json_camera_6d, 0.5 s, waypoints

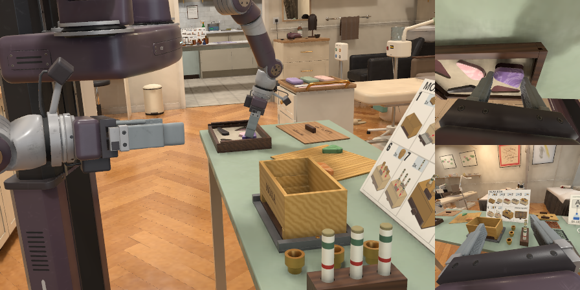R -75 -20 644, 93 -8 37, 38 10 -92, 94. L 110 -47 1556, -27 92 30, -11 28 -95, 59. Base. Camera 430, -5 -96 -27
{"right": {"position": [-0.075, -0.020, 0.644], "rotation": [-0.038, -0.991, -0.125, 0.378, 0.101, -0.920], "gripper": 0.094}, "left": {"position": [0.110, -0.047, 1.556], "rotation": [0.957, 0.290, -0.029, -0.113, 0.279, -0.954], "gripper": 0.059}, "base": [0.000, 0.000, 0.000]}

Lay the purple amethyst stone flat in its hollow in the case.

{"right": {"position": [-0.075, -0.019, 0.643], "rotation": [-0.039, -0.991, -0.125, 0.377, 0.101, -0.920], "gripper": 0.094}, "left": {"position": [0.110, -0.033, 1.561], "rotation": [0.956, 0.292, -0.036, -0.121, 0.278, -0.953], "gripper": 0.049}, "base": [0.000, 0.000, 0.000]}
